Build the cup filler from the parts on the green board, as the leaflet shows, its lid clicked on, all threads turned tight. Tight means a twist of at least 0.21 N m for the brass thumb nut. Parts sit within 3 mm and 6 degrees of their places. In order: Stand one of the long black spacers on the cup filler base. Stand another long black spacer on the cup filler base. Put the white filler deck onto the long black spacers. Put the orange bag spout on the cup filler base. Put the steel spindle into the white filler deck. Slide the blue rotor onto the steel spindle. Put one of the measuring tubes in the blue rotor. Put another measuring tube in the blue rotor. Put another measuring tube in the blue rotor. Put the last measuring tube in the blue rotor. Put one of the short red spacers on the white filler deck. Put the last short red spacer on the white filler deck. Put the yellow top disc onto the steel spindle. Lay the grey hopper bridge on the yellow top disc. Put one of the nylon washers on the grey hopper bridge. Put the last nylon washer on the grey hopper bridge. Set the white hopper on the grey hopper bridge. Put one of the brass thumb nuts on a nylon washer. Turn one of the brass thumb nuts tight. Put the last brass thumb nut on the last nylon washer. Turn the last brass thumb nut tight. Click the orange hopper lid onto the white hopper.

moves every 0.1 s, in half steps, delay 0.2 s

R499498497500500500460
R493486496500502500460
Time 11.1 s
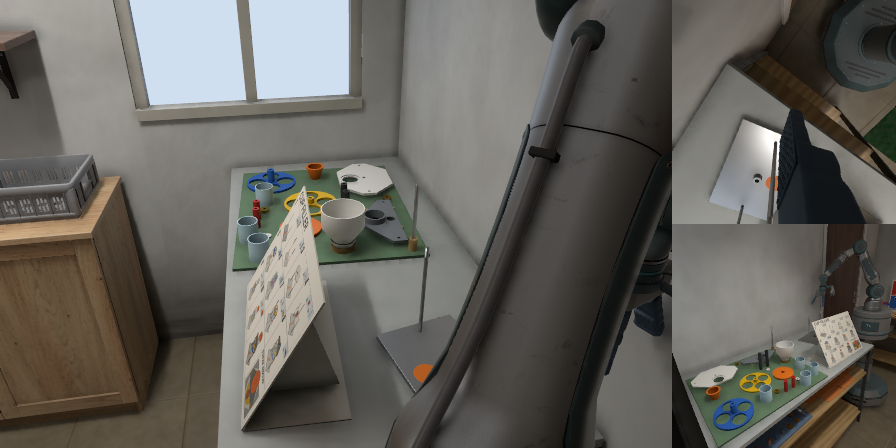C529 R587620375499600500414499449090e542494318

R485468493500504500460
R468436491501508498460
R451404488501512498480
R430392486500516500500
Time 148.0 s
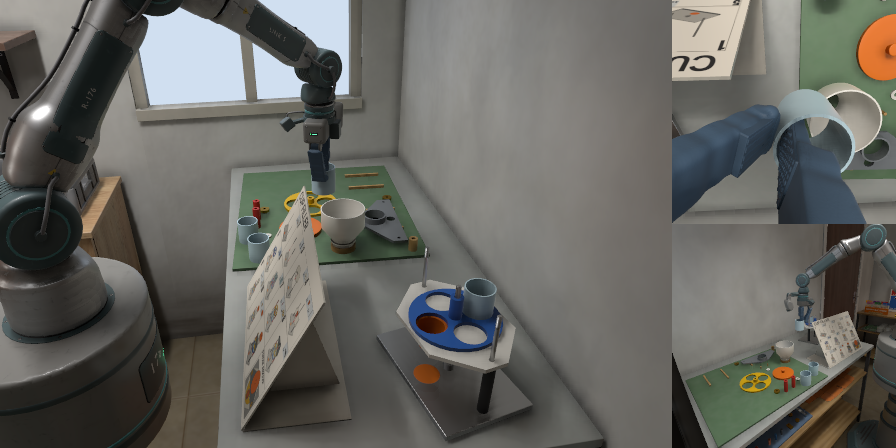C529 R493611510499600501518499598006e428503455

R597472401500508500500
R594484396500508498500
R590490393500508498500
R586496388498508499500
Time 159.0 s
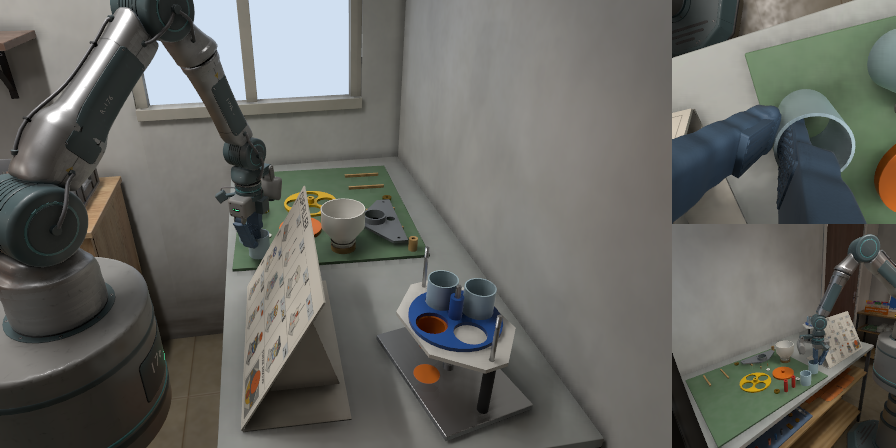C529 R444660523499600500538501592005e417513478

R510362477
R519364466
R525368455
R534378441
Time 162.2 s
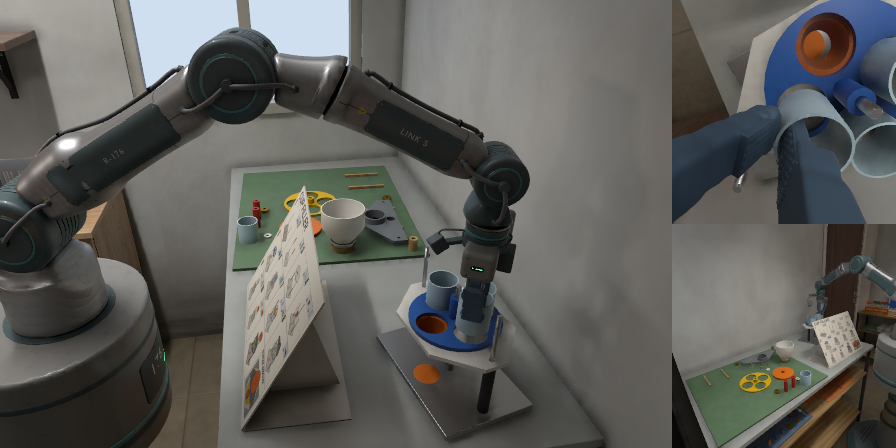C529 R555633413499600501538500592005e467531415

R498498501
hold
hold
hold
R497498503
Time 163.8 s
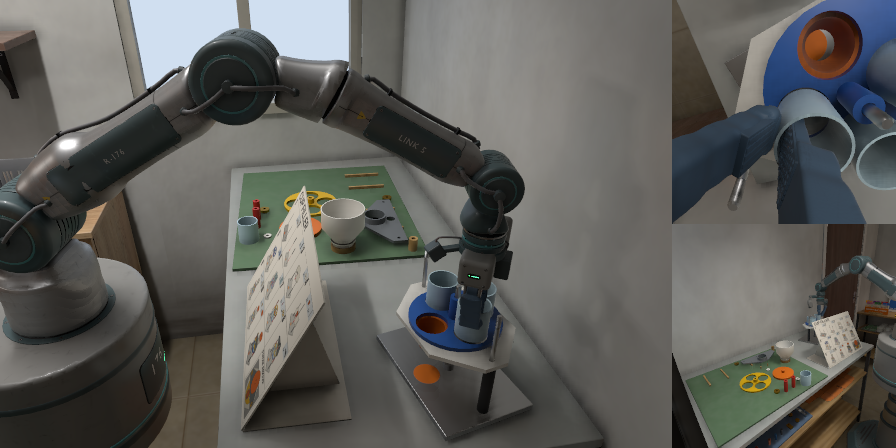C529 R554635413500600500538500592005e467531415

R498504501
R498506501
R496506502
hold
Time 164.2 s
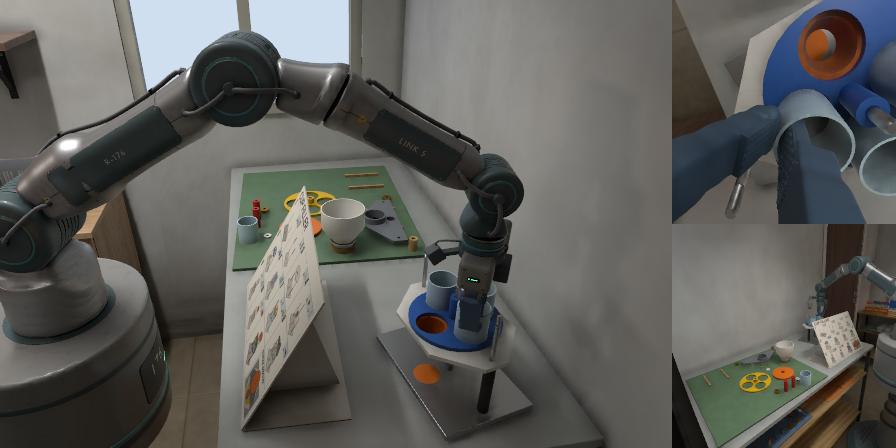C529 R554637413500600500538500592005e467532415

hold
hold
R498496501502500499512
hold
hold
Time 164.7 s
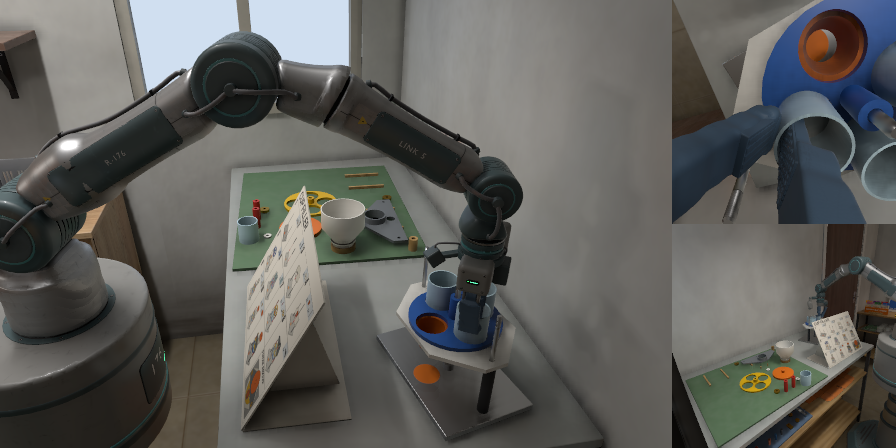C529 R554637414500600500538500592005e467532415

hold
R496498502
hold
hold
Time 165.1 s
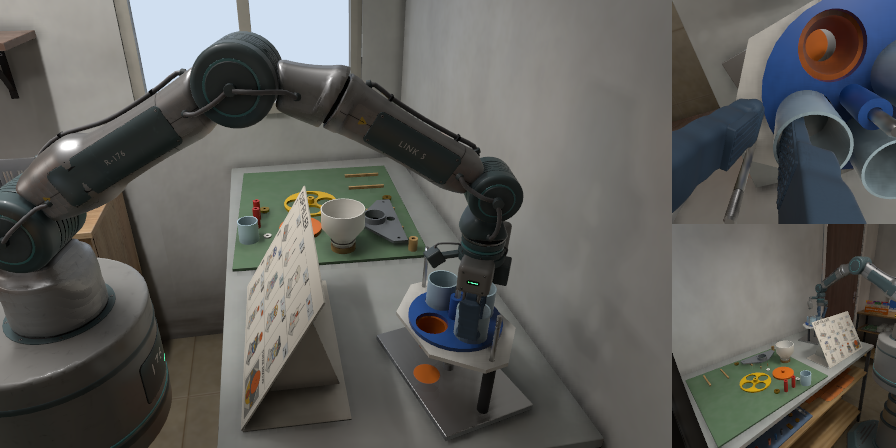C529 R554637413500600501538499592018e467532415

hold
R499496503
R500488504
R498458505
R494426507499500498503
R474410526
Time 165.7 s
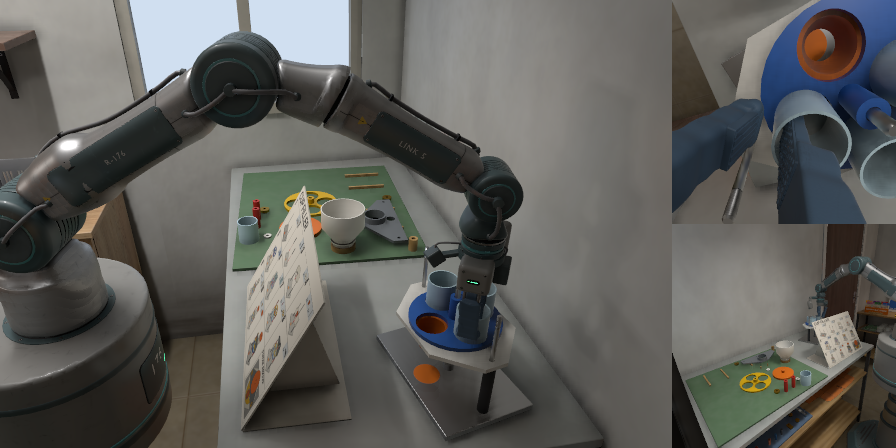C529 R555636414500600501538499592018e467531415

R450416551
R430438576
R416462591499500503500
R410476597
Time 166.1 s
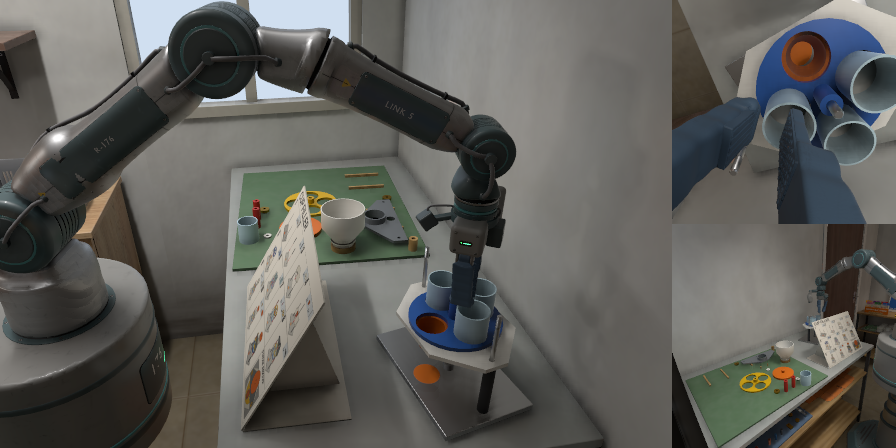C529 R548619421501600501538499592021e456517419

R410480597
R408482598
R408484598
R408484596
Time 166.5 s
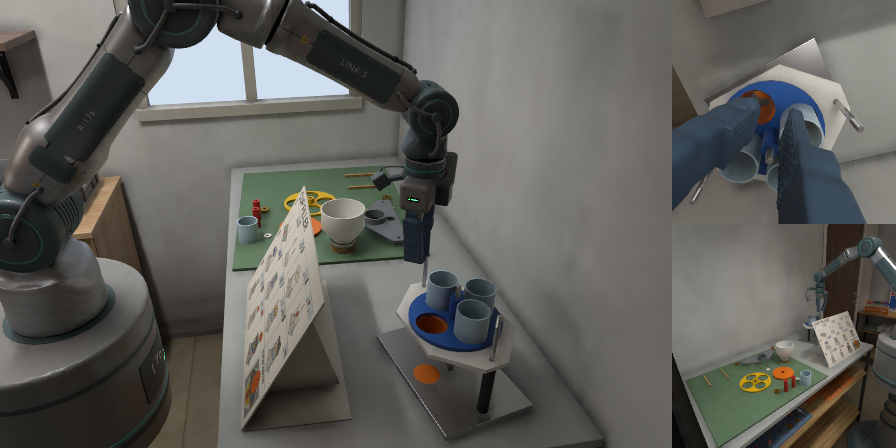C529 R530614441501600500538500592021e443505428

R410482596
R410482596
R410482596
R408484596
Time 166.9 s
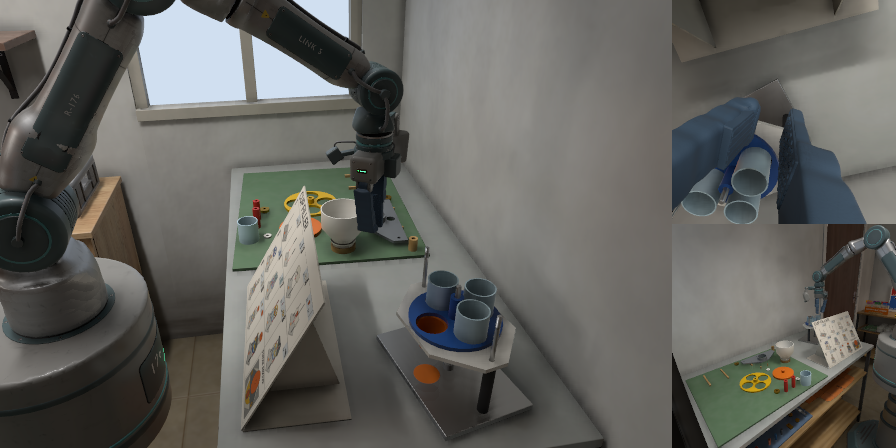C529 R511611462501600500538500592021e430498435

R410484596
R410484596
R410486597
R408490598
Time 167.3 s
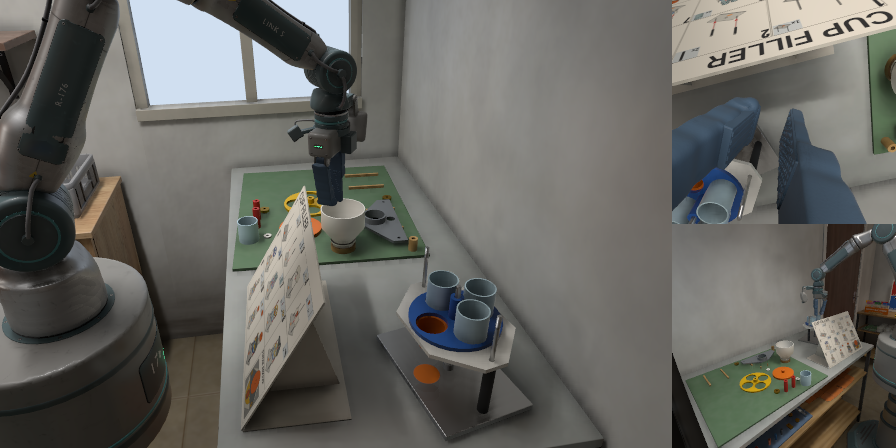C529 R492608482501600499538500592021e419494441

R410496596
R410500596
R410506596
R410514596
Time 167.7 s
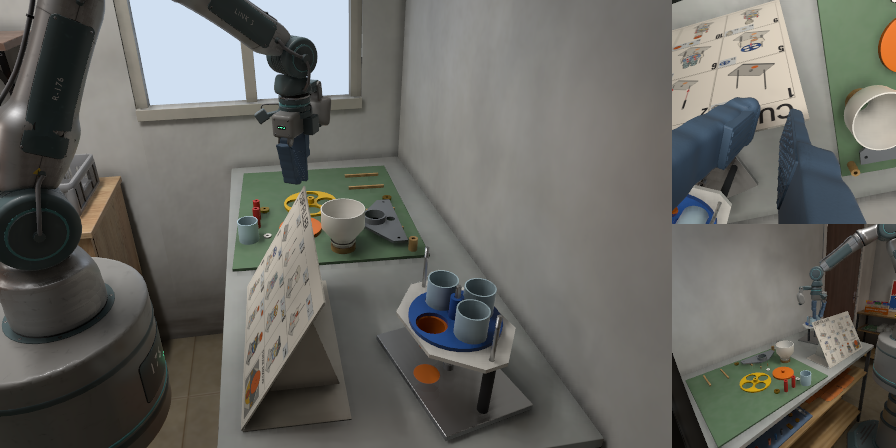C529 R473607502501600499538501592021e412493447

R411524595
R413536594
R418548590
R423564581
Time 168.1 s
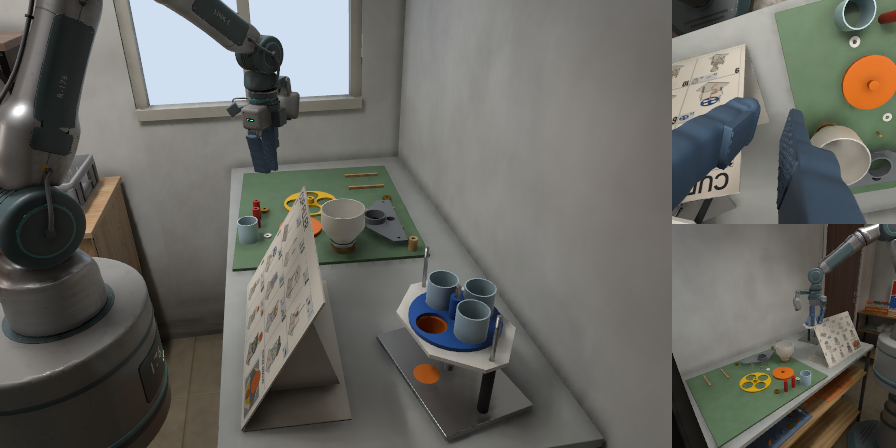C529 R454611522500600499538501592021e408496458

R429578575
R440596564
R452610552
R469616534
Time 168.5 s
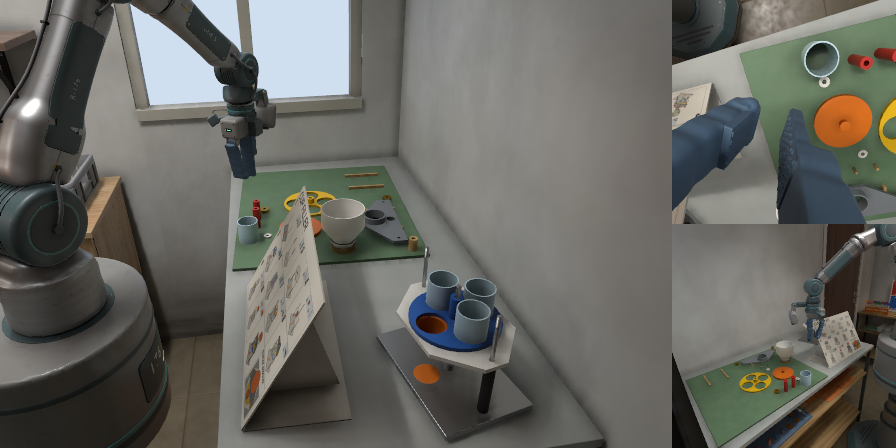C529 R438625539500600499538501592021e406504473

R479614522
R489590511
R494562502
R499528498
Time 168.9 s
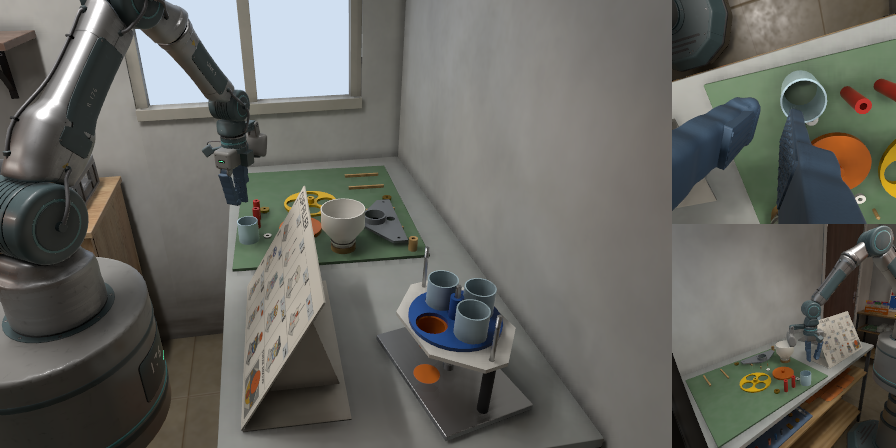C529 R432649546500600499538501592021e408516486

hold
R499498498
hold
hold
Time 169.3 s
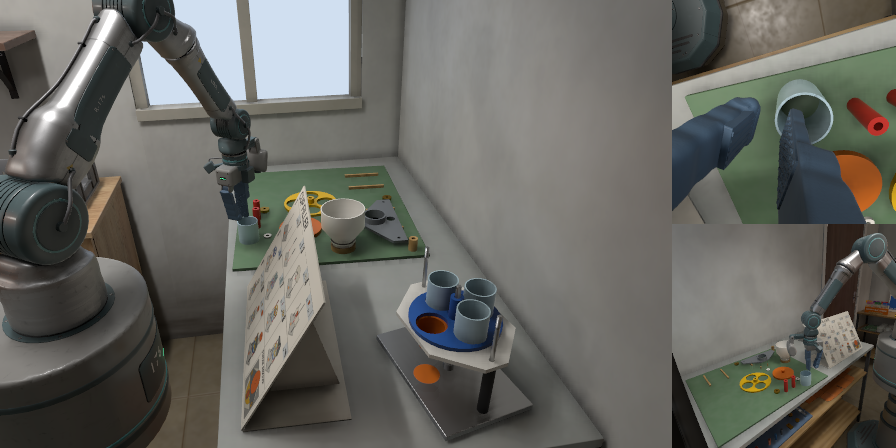C529 R432655546500600499538501592021e409518488

hold
R499496498
R500496496
hold
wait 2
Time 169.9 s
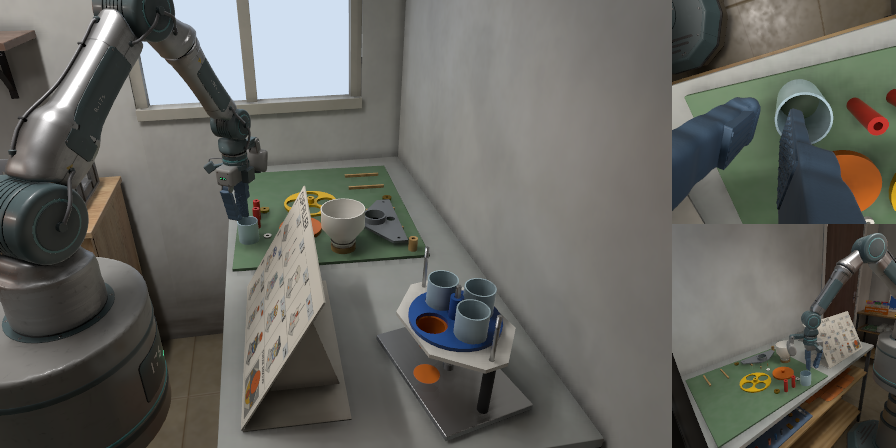C529 R432655546500600499538501592021e409518488

R498508501
R499522503
R501544502
R500554500
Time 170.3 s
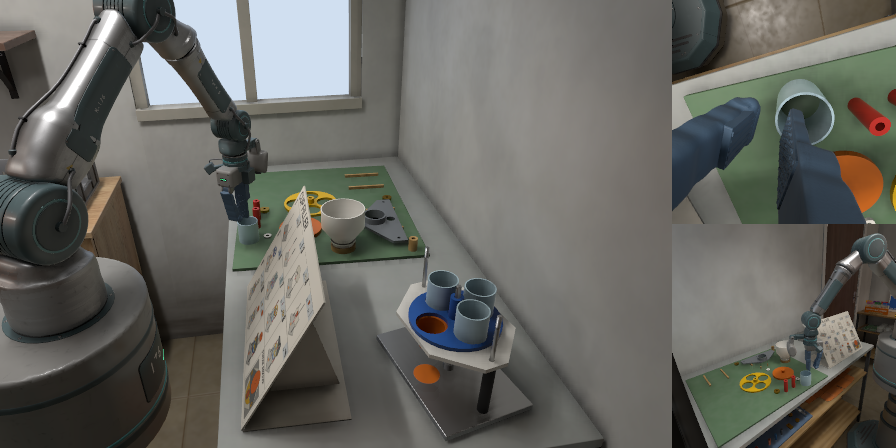C529 R432657546500600499538501592021e409520489

R498546496
R496528495
hold
R498500496
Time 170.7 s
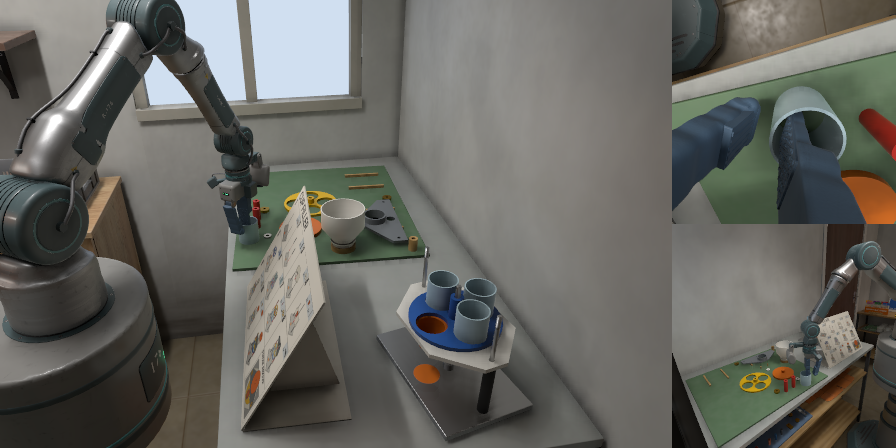C529 R432667546500600499538501592021e411526493

hold
R499498498500500500485
hold
hold
hold
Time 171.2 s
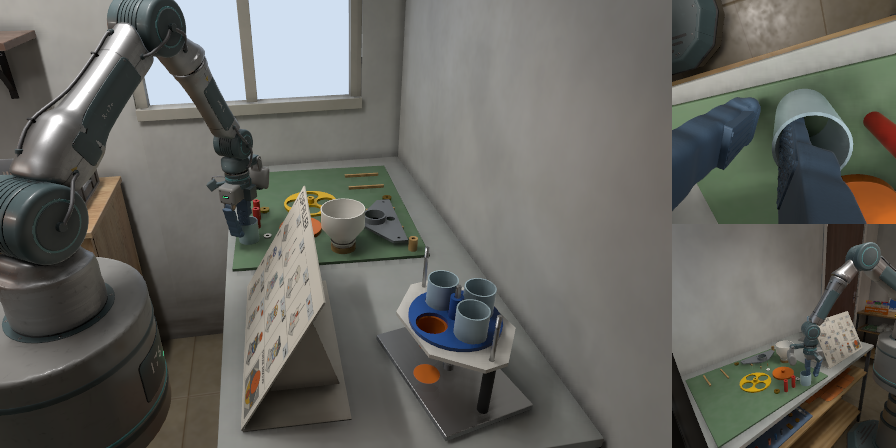C529 R432668546500600499538501592021e411526494

hold
hold
hold
R498496496500500500497
hold
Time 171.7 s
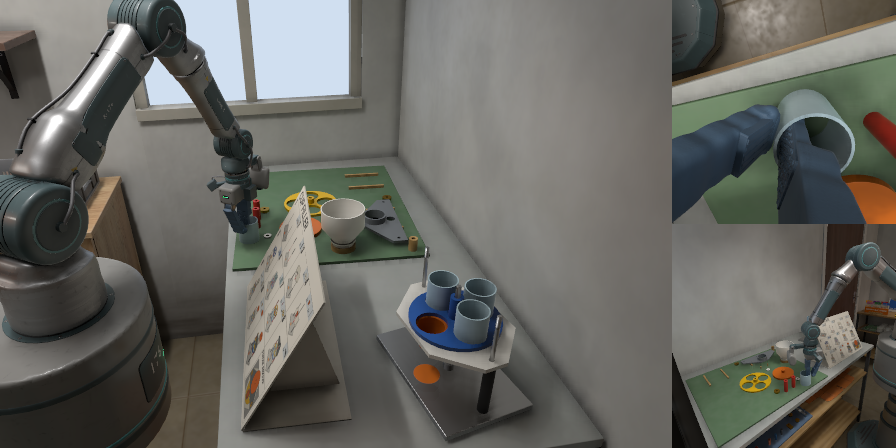C529 R432668546500600499538501592006e411526494

hold
hold
R497474499
R499444498
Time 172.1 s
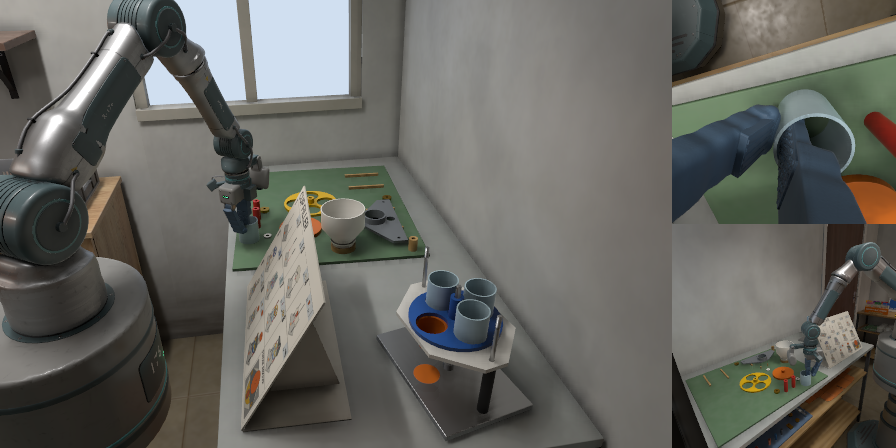C529 R432668546500600499538501592006e411526493

R510406494
R522384485
R543376474
R565386465
